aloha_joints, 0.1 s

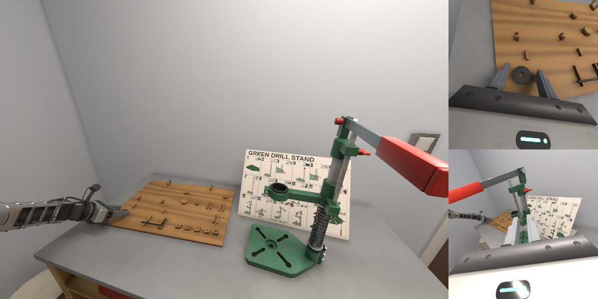R joints 131 104 -119 121 -24 38 -64, 410 -277 368, 59 80 -3, 80 -59 0, 15. L joints 73 81 -121 51 16 37 -104, 442 658 28, 78 -10 -61, -12 -99 0, 54. Torso joints 417. Base. Head 22 20. Camera 126 35 511, 87 36 -34, 38 -92 0
[1.271, 1.406, -2.108, 0.886, 0.288, 0.646, -1.813, 0.49, 2.289, 1.815, -2.085, 2.104, -0.425, 0.661, -1.120, 0.14, 0.417, 0.000, 0.000, 0.000, 0.391, 0.351]

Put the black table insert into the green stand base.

[1.271, 1.406, -2.108, 0.887, 0.287, 0.646, -1.813, 0.13, 2.289, 1.815, -2.085, 2.104, -0.425, 0.661, -1.120, 0.14, 0.417, 0.000, 0.000, 0.000, 0.391, 0.351]
